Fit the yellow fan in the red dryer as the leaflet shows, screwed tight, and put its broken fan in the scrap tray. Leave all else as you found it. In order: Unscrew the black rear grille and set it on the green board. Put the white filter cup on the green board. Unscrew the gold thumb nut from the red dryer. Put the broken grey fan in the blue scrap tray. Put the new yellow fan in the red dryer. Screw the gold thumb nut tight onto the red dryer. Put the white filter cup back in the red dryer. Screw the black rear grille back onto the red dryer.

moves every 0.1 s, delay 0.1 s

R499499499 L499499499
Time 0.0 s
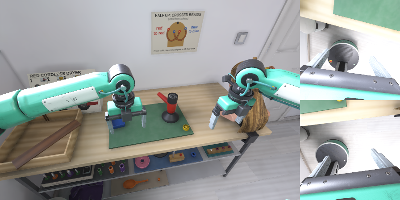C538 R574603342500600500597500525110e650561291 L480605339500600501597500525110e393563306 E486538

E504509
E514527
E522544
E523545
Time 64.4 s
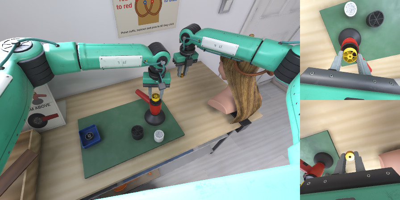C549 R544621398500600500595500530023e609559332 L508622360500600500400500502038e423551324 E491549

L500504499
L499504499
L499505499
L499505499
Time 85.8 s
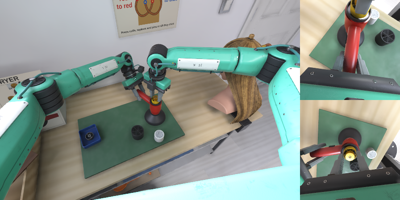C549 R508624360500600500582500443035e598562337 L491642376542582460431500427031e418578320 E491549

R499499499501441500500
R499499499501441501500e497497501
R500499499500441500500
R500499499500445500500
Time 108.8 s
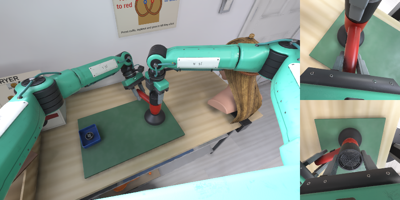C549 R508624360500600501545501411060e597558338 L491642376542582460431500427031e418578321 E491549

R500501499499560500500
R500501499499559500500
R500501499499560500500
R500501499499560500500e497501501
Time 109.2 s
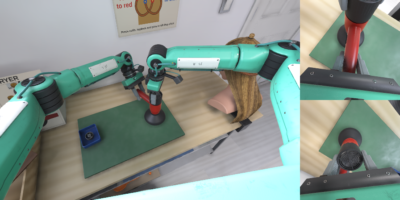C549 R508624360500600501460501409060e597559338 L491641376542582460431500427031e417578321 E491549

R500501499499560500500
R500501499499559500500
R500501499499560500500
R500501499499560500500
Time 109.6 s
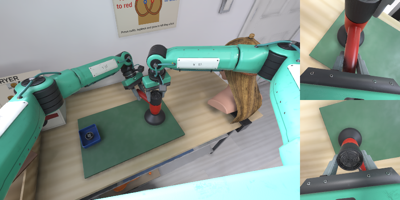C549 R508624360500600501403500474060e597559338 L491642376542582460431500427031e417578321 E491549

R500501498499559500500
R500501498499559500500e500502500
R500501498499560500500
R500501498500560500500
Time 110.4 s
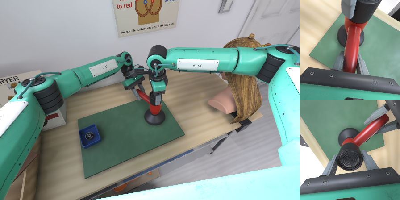C549 R508625360500600500481500598070e597562337 L491642376542582460431500427031e417578321 E491549

R500499498500445500500
R500498499500441501500
R500498499500441501500
R500498499500441500500
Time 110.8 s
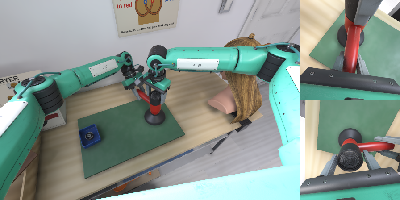C549 R508625360500600500417500555070e597561337 L491642376542582460431500427031e417578320 E491549

R499498499501440500500e498496501
R499499499501441501500
R500499499500441501500
R500499499500441500500
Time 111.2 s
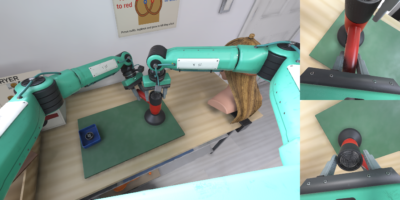C549 R508625360500600500405500469070e597559337 L491642376542582460431500427031e417578321 E491549

R500499499500441500500
R500499498500441500500e497498501
R500500499500441501500
R500499499500441501500
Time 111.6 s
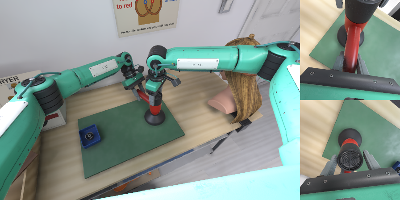C549 R508625360500600500464500407070e597560337 L491642376542582460431500427031e417579320 E491549

R500499499500442500500
R499499499500441500500e498498501
R499499499500441501500
R500499499500442501500
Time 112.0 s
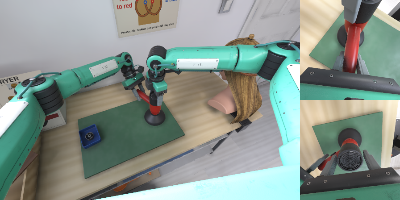C549 R508626360500600500550500413070e597559338 L491642376542582460431500427031e418578320 E491549

R500499499500441500500
R500499499500449500484e498496501
R499499499500490500500
R500499498500534500500
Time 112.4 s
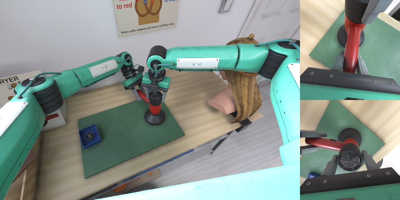C549 R508625360500600500595500470060e597558338 L491642376542582460431500427031e417578320 E491549

R500499498500554500500
R499499499500558499500
R499499499500559499494
R499499499500559499500
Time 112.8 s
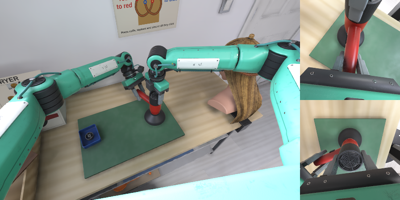C549 R508625360500600500547500412060e597559337 L491642376542582460431500427031e417578320 E491549

R500499499500559500500e497500501
R500499499500558500500
R499499499500558499500
R499499499499559499500
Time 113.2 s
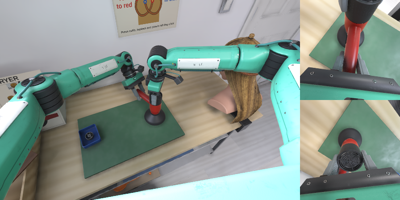C549 R508625360500600501461500408060e598559337 L491642376542582460431500427031e417578321 E491549

R499499499499558500500
R499499499500558500500
R499499499500558500500e497500501
R499499499499557500500
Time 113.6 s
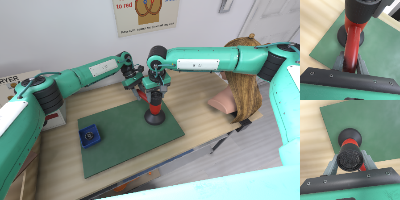C549 R508625360500600501404500471060e597560337 L491642376542582460431499427031e417578320 E491549

R499499499499557500500
R500499499500558500500
R500499499500558500500
R500499499499558500500
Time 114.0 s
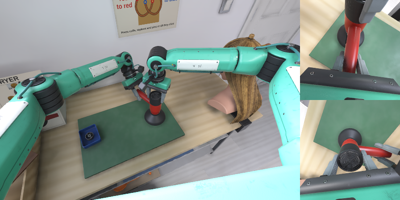C549 R508626360500600501416499554060e598561337 L491642376542582460432499427031e418578320 E491549

R500499500499552500500e497500501
R500499499499546500500
R500499499500538499500
R499499499500529499500
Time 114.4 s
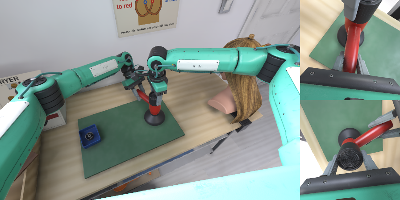C549 R508626360499600500472500596061e598561337 L491642376541582460430500428031e418578321 E491549

R499499500500516499500
R499499500500508500500
hold
hold
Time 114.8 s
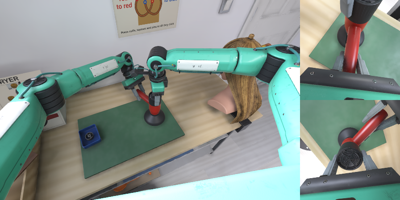C549 R508626360500600500489500599060e597562337 L491642376541582459430500429031e418578321 E491549

R499499500500503500518 L500499498500497500529
hold
hold
hold
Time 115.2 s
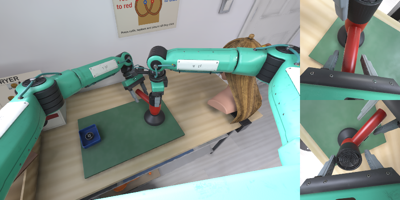C549 R508626360500600500491500600078e598562337 L491642376542581460431500428060e418579321 E491549

hold
L500498499
R499497499 L499497500
R499490499 L496491503
R500482499 L492484506
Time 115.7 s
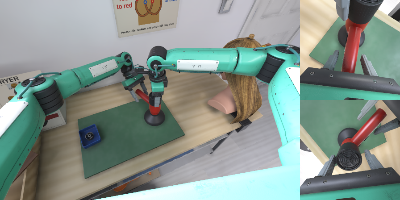C549 R508626360500600500492500600078e597562337 L491642376542582460432500427060e417578320 E491549

R500474499 L488476510
R500468499 L485470512
R499464499 L483466514
R500463499 L482467515
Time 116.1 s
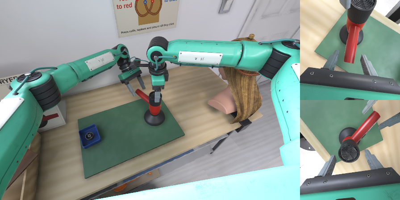C549 R508615360500600500492500600078e598557337 L486633380542582460432500427060e417573321 E491549

R500467499 L485471513
R500474499 L489476509
R499485499 L494487504
hold
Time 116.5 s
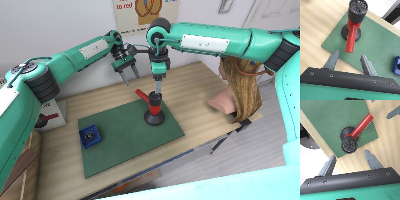C549 R508602360500600500492500600078e598551337 L480620386542581460432500427060e419567323 E491549

hold
L500499498
hold
hold
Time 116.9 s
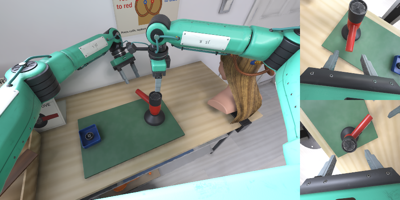C549 R508601360500600500492500600078e598550337 L479619387542582460432500427060e419566323 E491549

hold
hold
hold
hold
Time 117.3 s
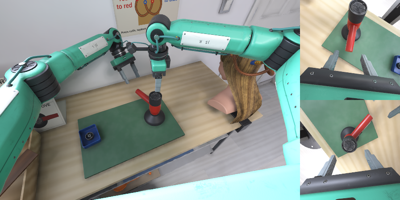C549 R508601360500600500492500600078e598550337 L479619387542582460432500427060e419566323 E491549

done
